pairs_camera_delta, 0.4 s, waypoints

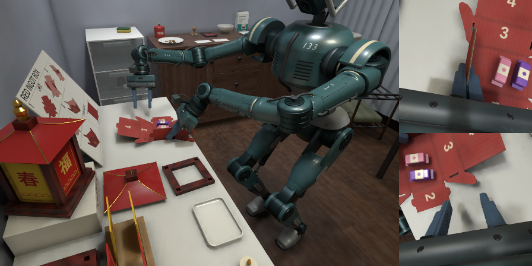R -234 -113 1037, 2 100 5, -100 2 -8, 48. L -109 9 919, -66 69 30, -19 -54 82, 1. Base. Camera 534, 2 -83 -55

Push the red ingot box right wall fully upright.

R: position x=+14 y=-1 z=+1 rotation rx=-1.8 ry=+13.9 rz=+9.9 grip=-48 | L: position x=-1 y=+3 z=+3 rotation rx=+0.2 ry=+0.1 rz=-0.2 grip=-1 | base forward=+0 left=+0 turn_left=+0.0
